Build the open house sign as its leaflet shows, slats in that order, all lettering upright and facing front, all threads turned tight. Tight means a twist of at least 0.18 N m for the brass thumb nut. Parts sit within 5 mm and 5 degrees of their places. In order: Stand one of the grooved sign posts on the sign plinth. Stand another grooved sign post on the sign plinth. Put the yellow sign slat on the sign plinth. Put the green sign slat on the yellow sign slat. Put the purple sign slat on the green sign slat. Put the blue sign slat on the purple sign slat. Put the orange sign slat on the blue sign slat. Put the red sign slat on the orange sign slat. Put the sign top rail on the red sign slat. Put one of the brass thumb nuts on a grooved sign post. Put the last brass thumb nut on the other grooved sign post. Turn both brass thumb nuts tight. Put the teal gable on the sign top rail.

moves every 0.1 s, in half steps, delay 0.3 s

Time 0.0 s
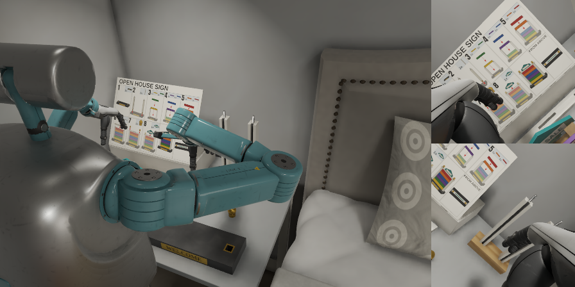C533 R480654463500600500543500590096t515488623i524605624m506606625e528620397 L398654509500600500457500410096t515512623i521394624m504394625e339656469

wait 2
Ri501500500
Ri502500500m501500500
Rm502500500
Rm502500500
hold
Ri501500500
hold
Ri501498501
R509496507502488495500t500505501i500491501m500494500
R527488517506468484500t500511501i500486501m500488500
R538484523508454477500t500512501i500488500m500488500
R541484524509448475500t500513500i500490499m500488500
R541482526509448475500t500512500i500489500m500488500
R541482526510450476500t500512500i500488500m500488500
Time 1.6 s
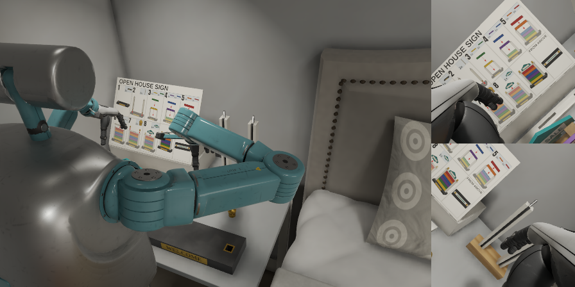C533 R484653465507600503529495596086t515495624i524594626m506598625e530618393 L398654510500600500457500410096t515512623i521394624m504394625e339656469

R541484524510450476500t500506500i500494500m500489500
R541484524510450476500t500504500i500496500m500495500
R541484524510450476500t500504500m500496500
R542484523509448475500
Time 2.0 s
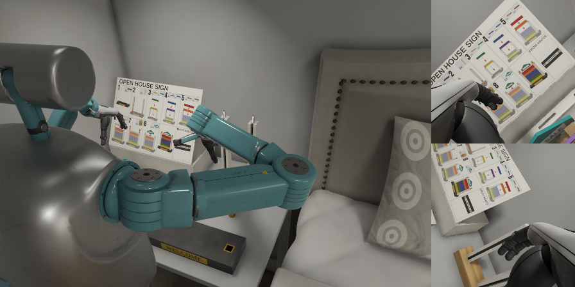C533 R493649471522597515490487599058t515510624i524581625m506584625e534614384 L398654509500600500457500410096t515512623i521394624m504394625e339656469

R542484523509448475500t500501500m500499500e508476477
R543484525509448475500t500508499i500495499m500495499
R545484524510450476500t500502500i500499500m501500500
R545486524510450476500t500507500i500497500m500497500
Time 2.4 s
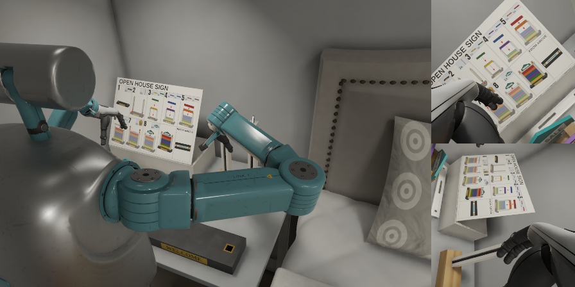C533 R501646476529591529457486589051t515513624i524579625m506579625e535612380 L398654509500600500457500410096t515512623i521394624m504394625e339656469

R546490526509450475500t500498500i500502500m500502500
R546496533509450475500i500502500
R542516539507462482500m500502500
R532540545504478490500
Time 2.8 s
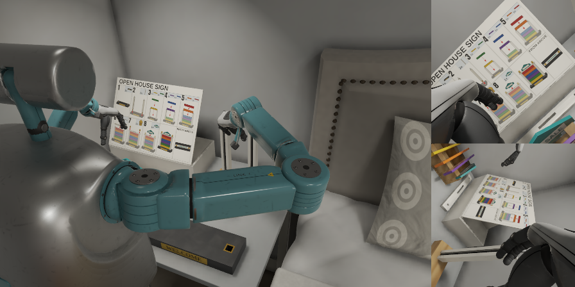C533 R510642482531583546426491566044t515517624i524577625m507577625e536609377 L398654509500600500457500410096t515512623i521394624m504394625e340657469

R519540535
R507520517501498497500
hold
hold
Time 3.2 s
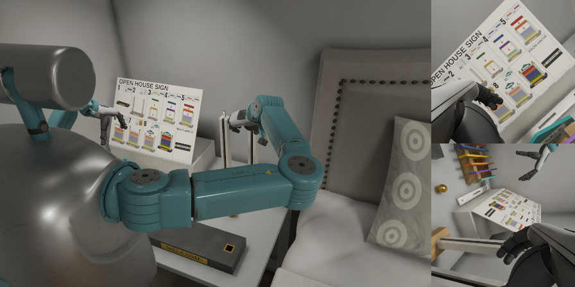C533 R519647491527577558410499543048t515516624i524578625m506578625e534613385 L398654509500600500457500410096t515512623i521394624m504394625e340657469

R502500499
hold
R502502504
R507516512
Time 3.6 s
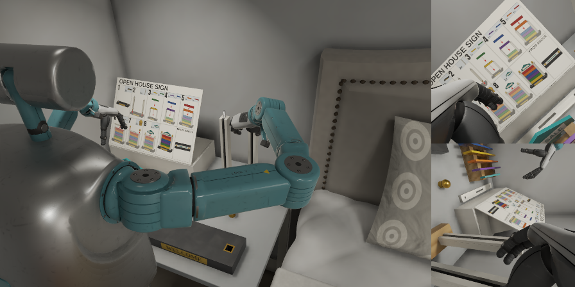C533 R520648492527577558410500543048t515516624i524578625m506578625e534613386 L398654509500600500457500410096t515512623i521394624m504394625e340657469

R514530522
R516538528
R514540529
R514538529
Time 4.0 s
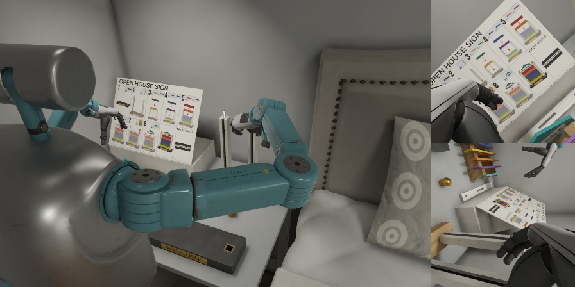C533 R521651495527577558410500543048t515516624i524578625m506578625e533615388 L398654509500600500457500410096t515512623i521394624m504394625e340657469

R514534527
R507522517
R502508506
hold
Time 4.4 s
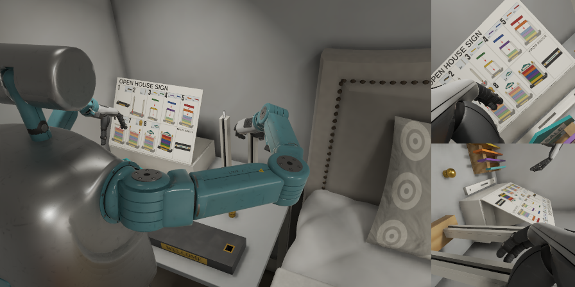C533 R524658500527577558410500543048t515516624i524578625m506578625e530618393 L398654509500600500457500410096t515512623i521394624m504394625e340657469

Rt500503500i500497500m500497500
Rt500505500i500495500m500495500
hold
Rt500504500i500495500m500495500
Rt500503500i500496500m500495500
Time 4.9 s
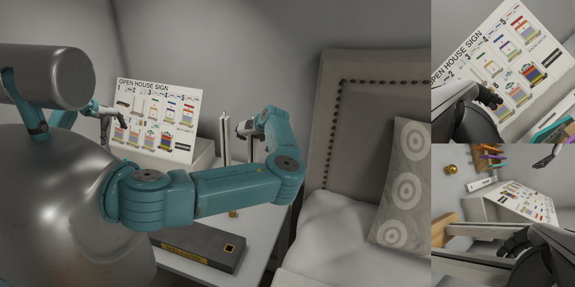C533 R525660501527577558410500543046t515517624i524577625m506577625e529619395 L398654509500600500457500410096t515512623i521394624m504394625e340657469

Rt500503500i500496500m500495500
Rt500503500i500496500m500495500
Rt500503500i500496500m500495500
Rt500503500i500496500m500495500
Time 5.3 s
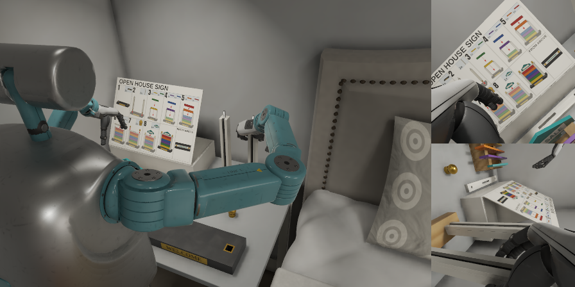C533 R525660501527577558410500543036t515521624i524572625m506572625e529619395 L398654509500600500457500410096t515512623i521394624m504394625e340657469

Rt500504500i500496500m500498500
Rt500499500i500496500m500501500
Rt500501500i499500500m500499500
Rt501512497i499495498m500493497
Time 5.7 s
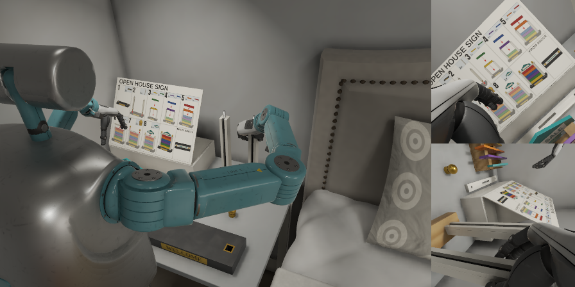C533 R525660501527577558410500543028t515524624i524566625m506566626e529619395 L398654509500600500457500410096t515512623i521394624m504394625e340657469

Rt502524494i499491497m500488496
R500496500t503529490i499487496m499486494
R500480500t502528491
R500464500i498486496m499485494e504476500
R500454500
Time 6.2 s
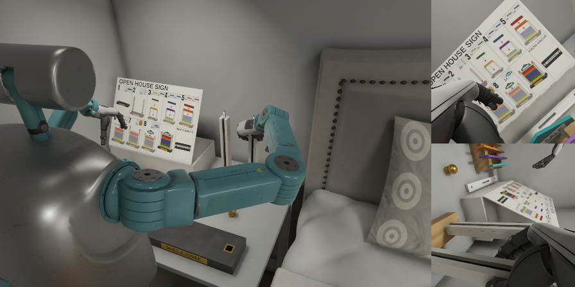C533 R525660501527577558410500543025t516526624i524565625m507565625e529619395 L398654509500600500457500410096t515512623i521394624m504394625e340657469

R500450500
R500444500
R500440500
R500460500
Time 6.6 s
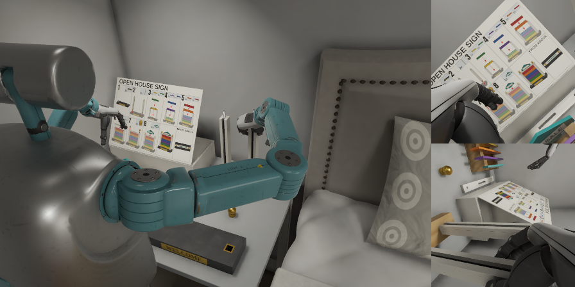C533 R524653501527577558410500543024t516526624i524565625m507565625e530616395 L398654509500600500457500410096t515512623i521394624m504394625e339656469

hold
R500500500
hold
hold
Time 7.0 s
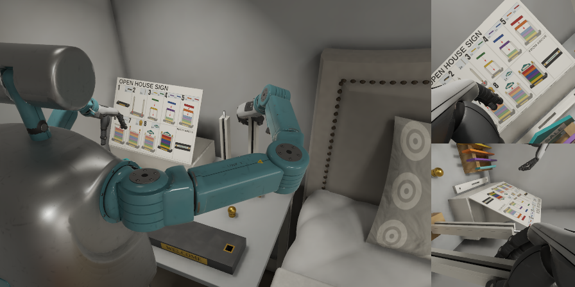C533 R525643501528577558410500543024t516525624i524565625m507564625e530611395 L398654509500600500457500410096t515512623i521394624m504394625e339656469

R499494498 L500494500
R499482498e494504500 L500484500e499484498
R499466498e486500504 L499468498e498468494
R499452498502500499500e481490506 L499456498e497454493
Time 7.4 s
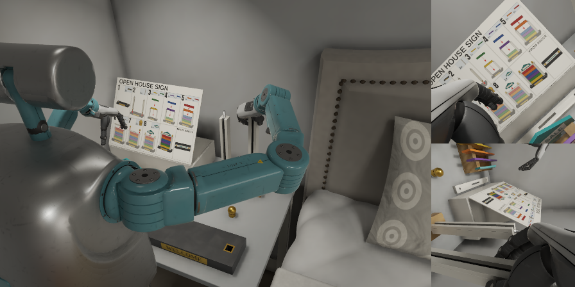C533 R524643501527577558410500543024t516525624i524565625m507564625e530611395 L398654509500600500457500410096t515512623i521394624m504394625e339656469

R499444498e480480509 L499448498e500448496
R500446500e482474508 L500446500e501448497
R500450500e484470509 L500450500e501450497
R500456500e483468507 L500456500e500454494
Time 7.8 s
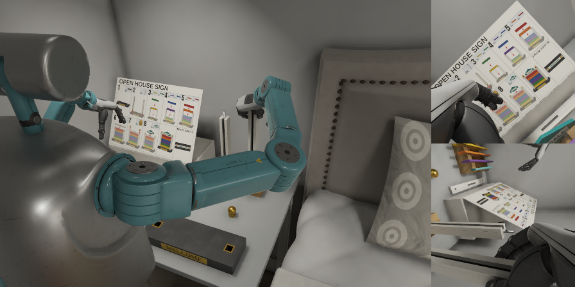C533 R524635501528576559410500543024t516525624i524565625m507564625e528611396 L398646509500600500457500410096t515512623i521394624m504394625e340650468

R500454500e483466507 L500456500e499454492
R498456501e483466507 L500456500e497454493
R498456501e485464506 L500456500e498454494
R500460500e485466506 L500458500e498456494
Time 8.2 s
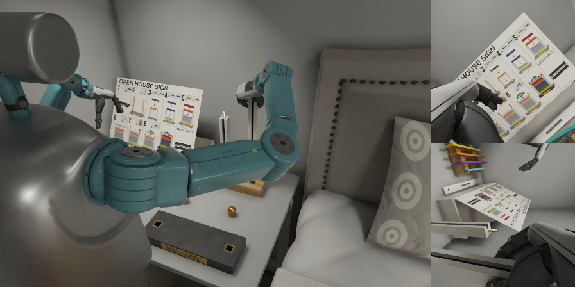C533 R524625501527576559410500543024t516525624i524565625m507564625e524605397 L398635509500600500457500410096t515512623i521394624m504394625e340639468

R501460502e483468507 L500460500e497458493
R500466500e482470508 L500466500e496460491
R500474500e483476507 L500476500e495466487
Re486492508
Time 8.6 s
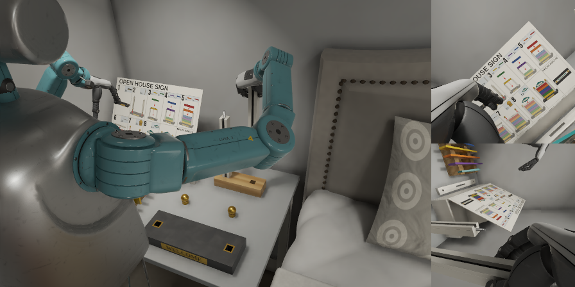C533 R524616501528576559410500543024t516525624i524565625m507564625e521597399 L398626509500600500457500410096t515512623i521394624m504394625e340629466

L500498500
hold
hold
R500496500
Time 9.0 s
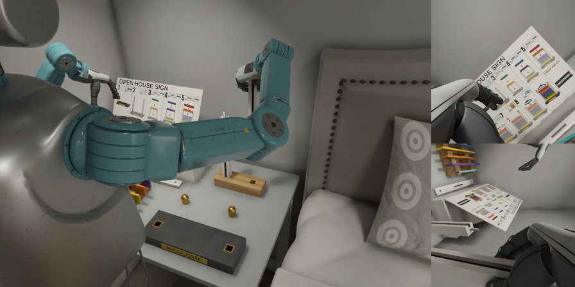C533 R524612501527576559410500543024t516525624i524565625m507564625e518593400 L397622509500600500457500410096t515512623i521394624m504394625e339622464

R500498500498500501500
R483504490498492501500
R450516469498474501500
R423526452500460500500
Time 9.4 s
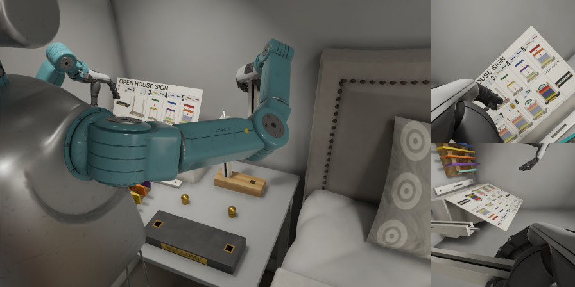C533 R525612501527577558410500543024t516525624i524564625m507564625e518593400 L398622509500600500457500410096t515512623i521394624m504394625e339623464

R413530448500454500500
R412530446500452500500
R413530448498450501500
R413530448498452501500
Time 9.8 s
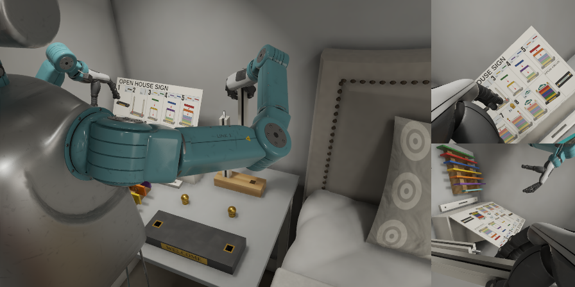C533 R510617493513577563402500520024t516525624i524564625m507564625e519599395 L398622509500600500457500410096t515512623i521394624m504394625e339623464

R413532448500452500500
R413532448500452500500t502528490i498487496m499487495
R411530449498452501500
R412530450498452501500
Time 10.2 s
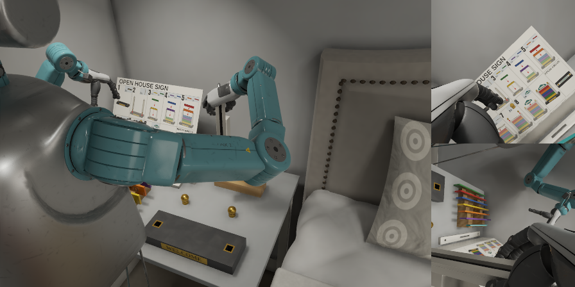C533 R494622484494577564401500490024t516525624i524564625m507564625e518603392 L398622510500600500457500410096t515512623i521394624m504394625e339623464

R412532450500452500500
R414530452500452500500
R412530450498452501500
R413530452498452501500
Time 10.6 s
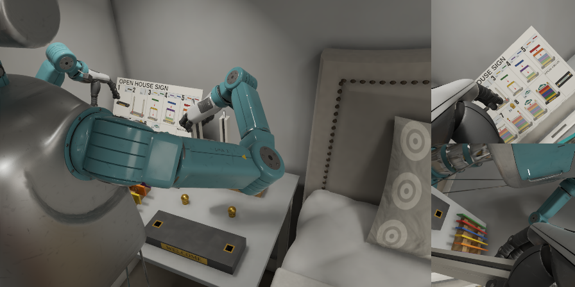C533 R472630471470577557412501453024t516526624i524565625m506565626e514610392 L398622510500600500457500410096t515512623i521394624m504394625e339623464

R413530452500452500500
R413530452500452500500
R413532452499454498500
R426538459499462498500
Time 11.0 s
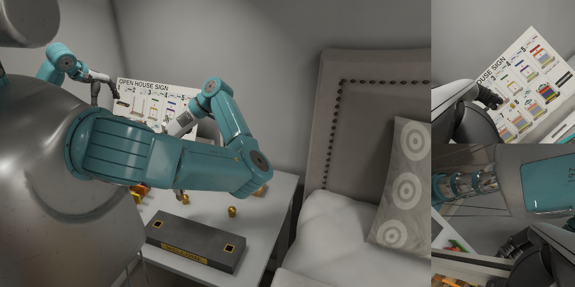C533 R453637461453577543434501425024t516526624i524565625m506565626e508615396 L398622510500600500457500410096t515512623i521394624m504394625e339623464

R455550476500476500500
R483546490
R497526497498498501500
hold
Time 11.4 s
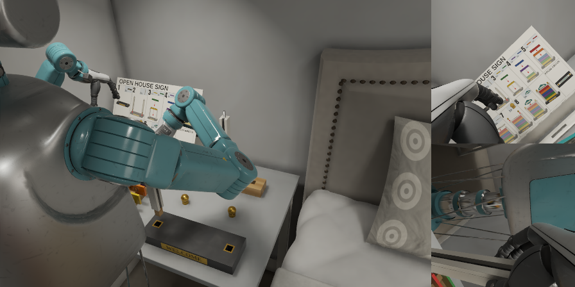C533 R438644452444577529455501411024t516526624i524565625m506565626e502618399 L397622510500600500457500410096t515512623i521394624m504394625e339623464

R500500500500500500500 L500500500
hold
hold
R502506499500498500500
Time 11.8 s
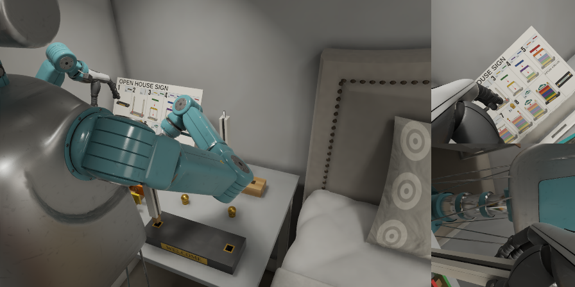C533 R437649451443577527457500410024t516526624i524565625m506565626e499620399 L398622510500600500457500410096t515512623i521394624m504394625e339623464

R502514499
R502516499
R502514499
R502514499
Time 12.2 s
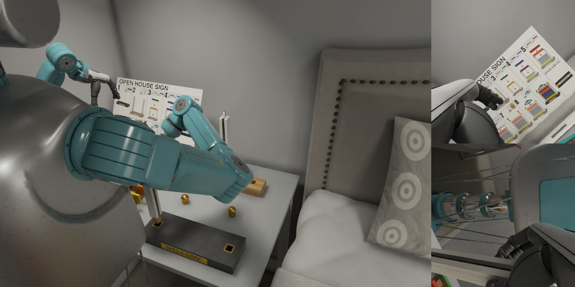C533 R437650451443577527458501409024t516526624i524565625m506565626e499620399 L398622509500600500457500410096t515512623i521394624m504394625e339623464

R500512500
R500508500
hold
hold
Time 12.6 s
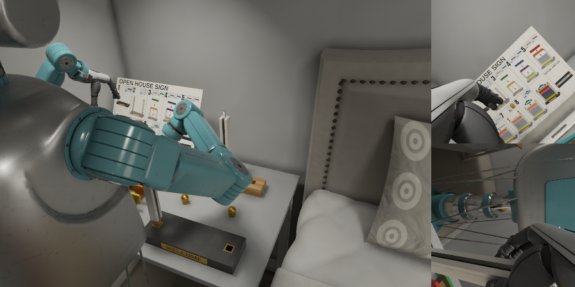C533 R437653451443577527458500409024t516526624i524565625m506565626e499621398 L398622509500600500457500410096t515512623i521394624m504394625e339623464

R500498500
hold
R500506500
R500524500
R500534500
R500530500
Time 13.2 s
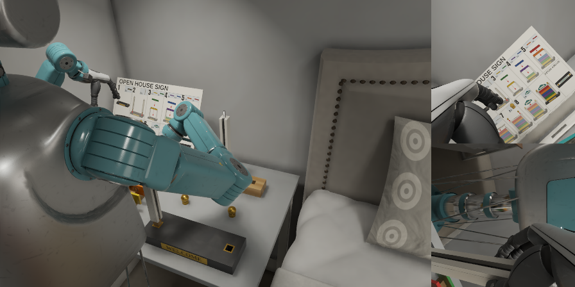C533 R437654451443577527458501409024t516526624i524565625m506565626e499621398 L398622509500600500457500410096t515512623i521394624m504394625e339623464

R500518500t501516496i499492498m500492497
R500508500500500500500t500501500i500499500m500499500
Rt500499500i500501500m500501500
Rt500499500i500502500m500502500
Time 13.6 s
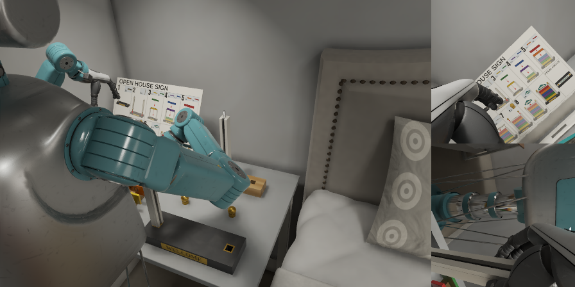C533 R437660451442577527458500409024t516526624i524565625m506565626e497623397 L398622510500600500457500410096t515512623i521394624m504394625e339623464

Rt500499500i500502500m500502500
Rt500498500i500503500m500503500
Rt500493500i500508500m500508500
Rt500491500i500510500m500511500
Rt500493500
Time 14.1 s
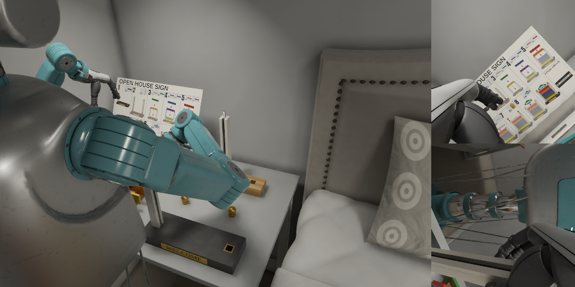C533 R437660451442577527458500409030t515523624i524568626m507568626e497623397 L398622509500600500457500410096t515512623i521394624m504394625e339623464

Rt500497500
hold
hold
hold
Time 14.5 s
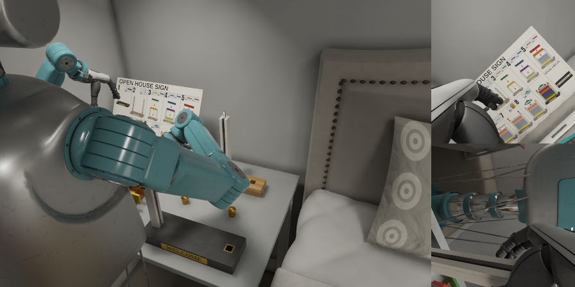C533 R437660451442577527458500409047t515515624i524577626m507578626e497623397 L398622509500600500457500410096t515512623i521394624m504394625e339623464

hold
R520472491
R541446483e541478483
R554436484500506500500
R556442494500514500500
R559458521501532502500
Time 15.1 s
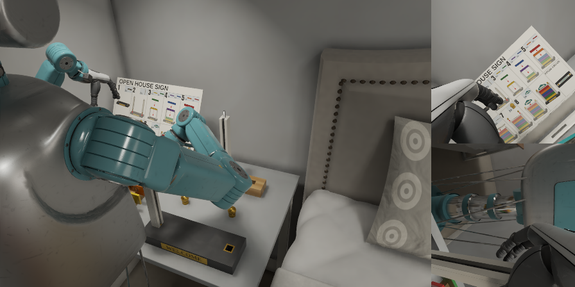C533 R440656450443577527458501409048t515515624i524578626m507579626e498623397 L397622510500600500457500410096t515512623i521394624m504394625e339623464

R559476547501548502500
R560488559501558502500
R557492563501560502500
R554492562501560502500
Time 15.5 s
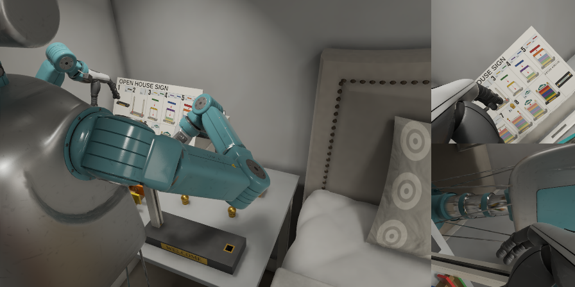C533 R454645454449577539439501420048t515515624i524578626m507579626e509617390 L398622509500600500457500410096t515512623i521394624m504394625e339623464

R552492562502560499500
R555492564502560499500
R554492566503560501500
R554492566503560501500
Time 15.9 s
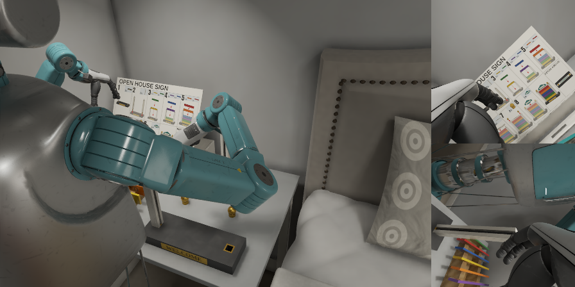C533 R466644468471576557411500454048t515515624i524578626m507579626e511617386 L398622509500600500457500410096t515512623i521394624m504394625e339623464

R551492565502560499500
R552490567502560499500
R553492569502560499500
R552498571502558499500
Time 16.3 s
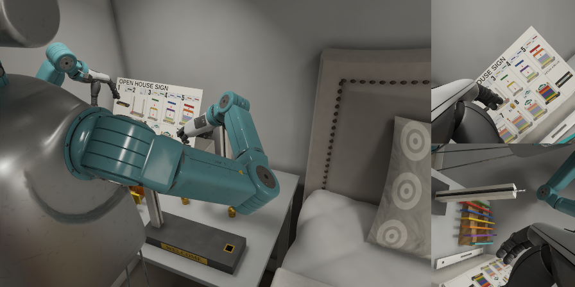C533 R479642482498576565400500496048t515515624i524578626m507579626e512617386 L398622509500600500457500410096t515512623i521394624m504394625e339623464

R549508570503552501500
R541528565502534499500
R530544555502516499500
R513536531
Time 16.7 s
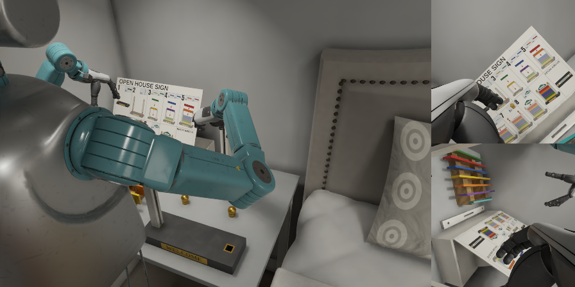C533 R491642497523576561407500536048t515515624i524578626m507579626e509617392 L398622509500600500457500410096t515512623i521394624m504394625e339623464

hold
R498502501
hold
hold
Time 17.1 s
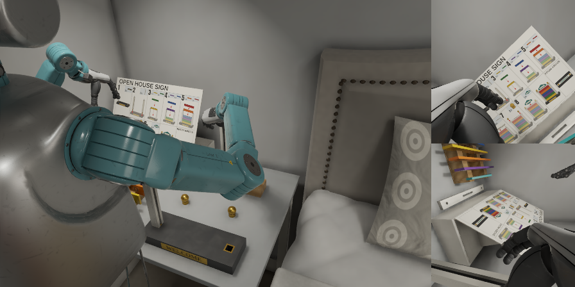C533 R496648504528575560410499543048t515515624i524578626m507579626e505617397 L398622510500600500457500410096t515512623i521394624m504394625e339623464

hold
R505516511
R510532524
R512538529
R512536529499500498500
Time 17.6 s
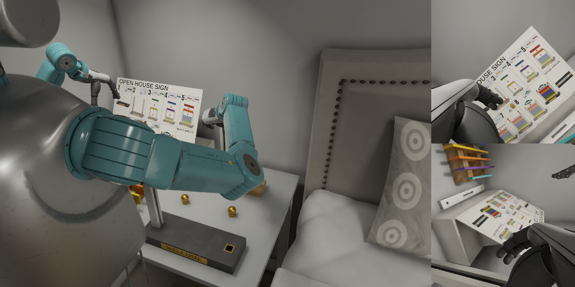C533 R496649505528575560410500543048t515515624i524578626m507579626e504617397 L398622509500600500457500410096t515512623i521394624m504394625e339623464

R515536531
R514534527
R507522517
R502508506
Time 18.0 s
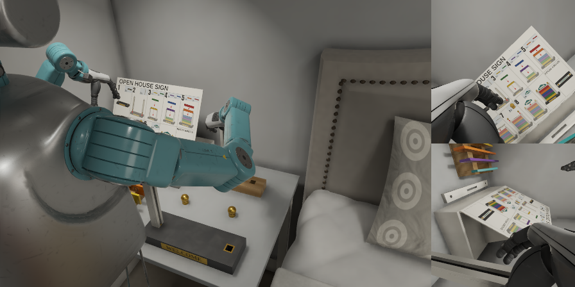C533 R499657511528575560410500543048t515515624i524578626m507579626e499615405 L398622509500600500457500410096t515512623i521394624m504394625e339623464

hold
Rt500504500i500497500m500496500
Rt500506500i500494500m500494500
Rt500506500
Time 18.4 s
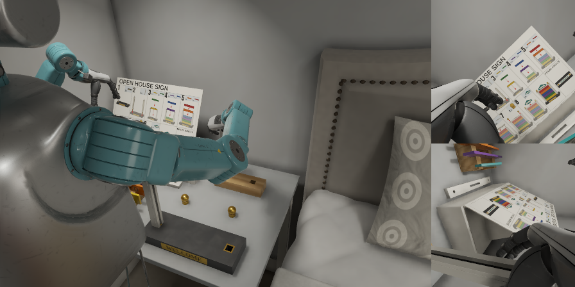C533 R500660513528575560410500543048t515515624i524578626m507579626e497614407 L398622510500600500457500410096t515512623i521394624m504394625e339623464

Rt500505500i500494500m500494500
Rt500504500i500494500m500494500
Rt500504500i500494500m500494500
Rt500504500i500494500m500494500
